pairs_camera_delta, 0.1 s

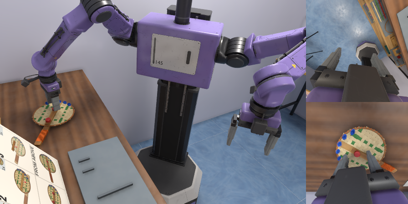R -443 9 1082, -6 81 58, 65 47 -60, 58. L 274 122 699, -6 81 58, -95 -23 22, 94. Base. Camera 712, 6 -81 -58

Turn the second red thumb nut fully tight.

R: position x=+3 y=-35 z=-25 grip=+36 | L: position x=+0 y=+0 z=+0 | base forward=+0 left=+0 turn_left=+0.0
